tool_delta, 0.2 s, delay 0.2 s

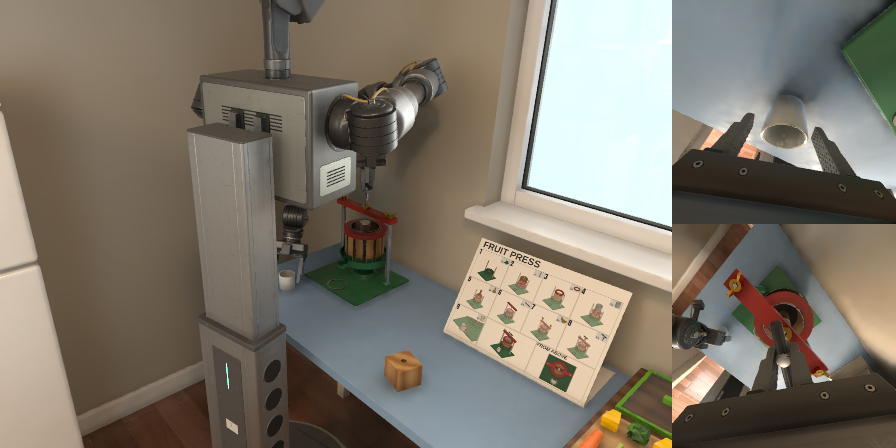R 108 567 1637, 0 100 0, 98 0 21, 17. L -159 866 1550, -13 91 -40, 95 0 -30, 80. Base. Camera 1667, 0 40 92, 100 -1 0

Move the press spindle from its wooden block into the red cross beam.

R500500499500500500483 L500500499500500500469 B500500500
